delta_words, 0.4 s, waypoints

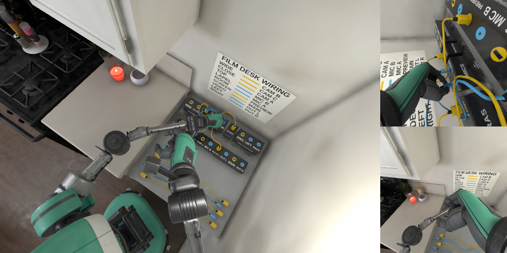R -32 519 154, -56 74 37, 55 0 84, 16, tips 15 25 124, 15 69 125, 6 43 74, -10 40 66, -22 39 59. L 218 934 420, 23 65 72, -95 0 30, 0, tips 16 -38 124, 18 -59 126, 7 -45 62, -10 -43 56, -22 -42 51. Base. Camera 1028, 8 93 36, 100 -8 0

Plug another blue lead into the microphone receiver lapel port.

R away 1 open 1t500500500i500500500m500500500r500500500l500500500 L right 2 up 8 away 1 tipnear 1 open 3t500503500i498497500m500500500r500501500l500500500 B500500500
